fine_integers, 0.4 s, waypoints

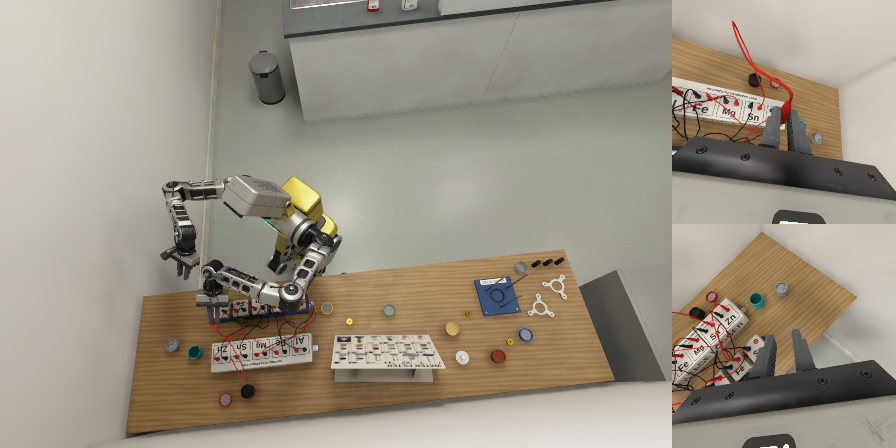R 492 -141 1095, 63 11 -77, 17 -99 0, 23. L 530 115 1146, 64 36 -68, 64 -74 20, 11. Base. Camera 373 660 2467, -29 -30 -91, -63 77 -5
49212,-14136,109462,-28926,-2529,-10446,2288,53000,11526,114590,-25790,-10851,-12132,1089,0,0,0

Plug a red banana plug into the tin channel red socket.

47042,-21882,111662,-29556,-162,-10536,2349,52955,3716,106590,-24571,-7553,-14002,25,-2,-1,2
